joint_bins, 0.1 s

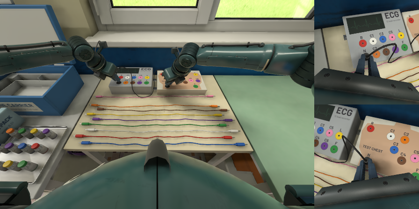R joints 95 29 -103 92 76 -56 40, 571 -59 70, 43 23 -87, 49 -87 1, 11. L joints 99 48 -105 96 83 -55 26, 577 203 90, 44 -21 -87, -43 -90 -1, 11. Torso joints 265. Base. Head 0 49. Camera 105 0 431, 66 0 -75, 0 -100 0

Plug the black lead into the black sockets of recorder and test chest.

127 128 127 128 127 129 129 1 127 128 128 128 127 129 128 0 128 128 128 128 128 128
